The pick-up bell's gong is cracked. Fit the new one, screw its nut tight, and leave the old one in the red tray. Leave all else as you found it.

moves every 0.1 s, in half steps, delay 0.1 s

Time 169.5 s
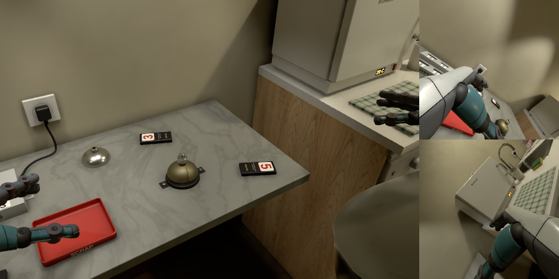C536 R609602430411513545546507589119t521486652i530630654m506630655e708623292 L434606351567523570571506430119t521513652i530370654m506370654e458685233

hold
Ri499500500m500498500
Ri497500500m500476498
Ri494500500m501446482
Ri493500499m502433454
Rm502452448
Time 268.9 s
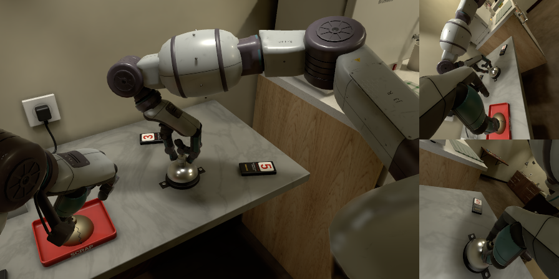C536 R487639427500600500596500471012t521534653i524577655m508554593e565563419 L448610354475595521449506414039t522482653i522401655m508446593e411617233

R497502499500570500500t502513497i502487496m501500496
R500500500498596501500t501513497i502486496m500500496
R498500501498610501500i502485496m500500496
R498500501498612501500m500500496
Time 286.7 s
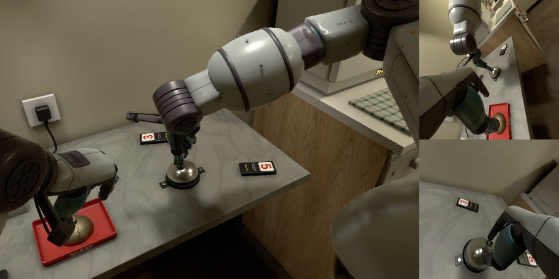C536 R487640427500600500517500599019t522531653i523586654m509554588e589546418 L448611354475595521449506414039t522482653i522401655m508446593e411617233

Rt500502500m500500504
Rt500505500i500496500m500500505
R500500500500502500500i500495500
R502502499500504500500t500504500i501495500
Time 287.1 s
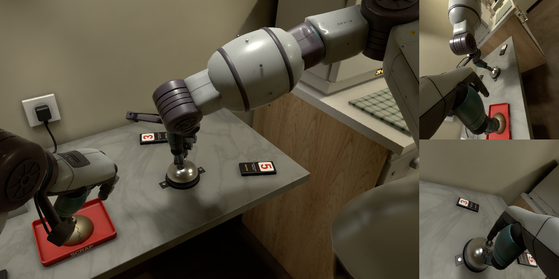C536 R487640427500600500517500599016t522533653i523584655m509554592e589546418 L448610354475595521449506414039t522482653i522401655m508446593e411617233

R502502499500504500500t500501500i501495500
R501500502500504500500t500499500i501495500
R501500502500508500500t500505499i500495499m500500499
R500500500500526500500t501514496i502488496m500500496
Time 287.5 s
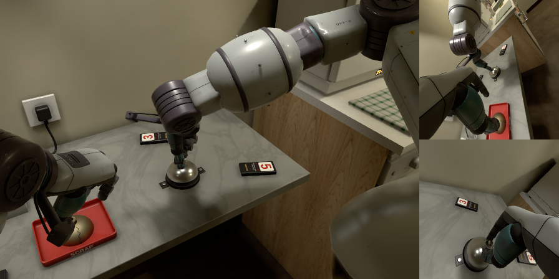C536 R487640427500600500520500598011t522535653i524579655m509554593e589546418 L448611354475595521449506414039t522482653i522401655m508446593e411617233

R499500498500544500500t502523493i503481493e456502497
R497500499500554500500t502524493i503480493m500500496
R497500499500556500500t504525492i504478492m500500496
R499498498499556498500t505518495i502484495m500500496
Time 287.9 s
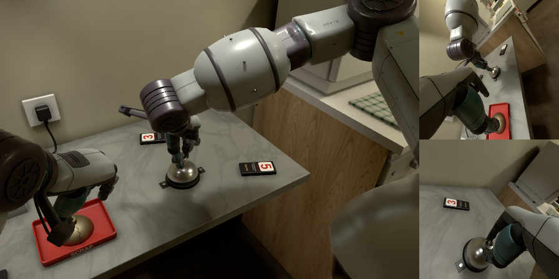C536 R487640427499600500545500589008t519537652i524576654m509554589e582546417 L448611354475595521449506414039t522482653i522401655m508446593e411617233

R500498500499556498500t508519495i502483494m500500496
R500500500499556498500t509521494i501481493m500500496e458514497
R498500501500552500500t511524493i503479492m500500496
R498500504500534500500m500500496
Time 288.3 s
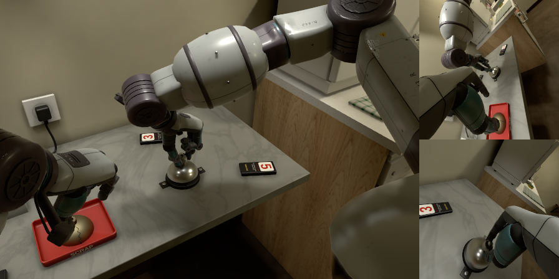C536 R487640427500600500577500564007t516538652i524576654m509555584e572547416 L448610354475595521449506414039t522482653i522401655m508446593e411617233

Rt512523492m500500497
Rt514523493m500501497
hold
R500500500
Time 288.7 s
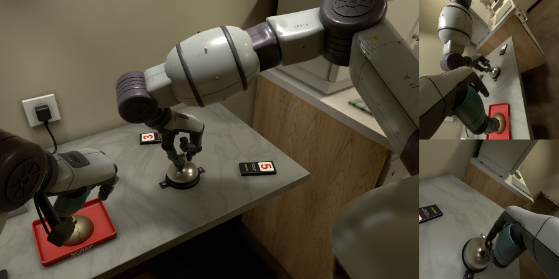C536 R487640427500600500585500552006t515539652i525575654m509555579e570548416 L448610354475595521449506414039t522482653i522401655m508446593e411617233

Rt515523492
hold
hold
hold
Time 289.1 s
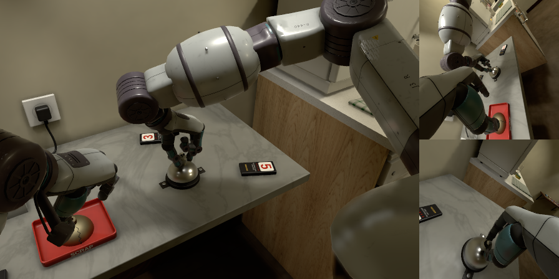C536 R488640426500600500585500552006t517539652i525575654m509556578e570548416 L448610354475595521449506414039t522482653i522401655m508446593e411617233

hold
R495500508t512522493i502480493
hold
Rt508514496i502487496
R495500510t502503499i501497499
